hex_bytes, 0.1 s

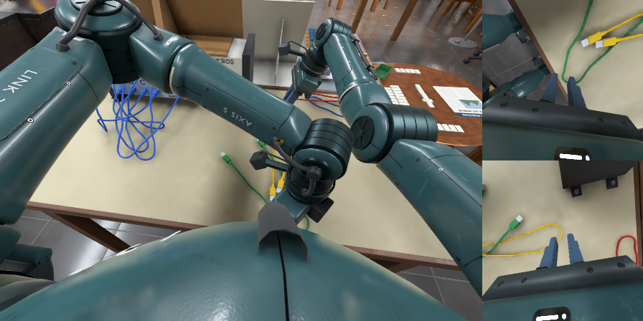R 136 394 526, -36 93 5, 11 -1 99, 20. L 102 402 167, 1 100 0, 72 -1 70, 20. Base. Head 8 52. Camera 462, 0 79 62, 100 0 0

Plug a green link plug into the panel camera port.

8067FE7EF800800800D1C800800800800800800D13800800800800800
